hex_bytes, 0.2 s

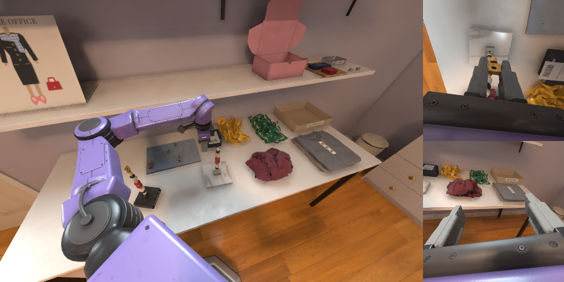R 530 384 -117, 3 12 99, 92 -38 2, 94. L -35 485 446, 0 100 0, -13 0 99, 21. Head 34 45. Camera 1543, 0 71 71, 100 0 0

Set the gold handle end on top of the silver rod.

80080080080080080000071D7F371E7FD7FF633FFC800800
